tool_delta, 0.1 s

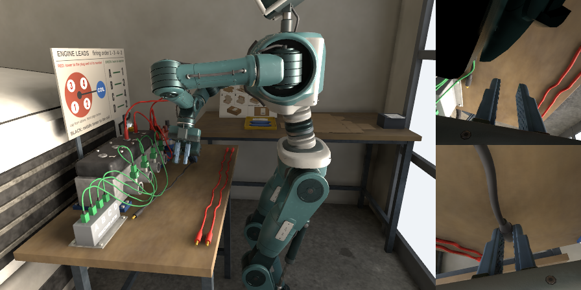R -124 474 1235, 17 77 62, -97 0 26, 14. L -142 377 975, -15 93 -35, 99 11 -13, 22. Base. Camera 512, -1 31 95, 100 2 0

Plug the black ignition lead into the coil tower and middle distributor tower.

R463473516503499503487 L500500500
